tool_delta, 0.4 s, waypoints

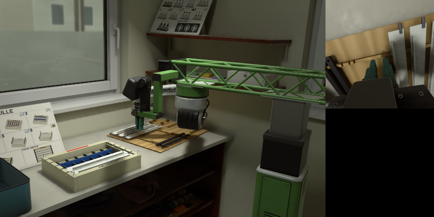R -118 595 1875, 0 100 -1, -76 1 65, 16. Base. Camera 678, 1 25 97, 100 -3 0

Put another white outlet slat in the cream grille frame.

R396546516499499494500 B500500500
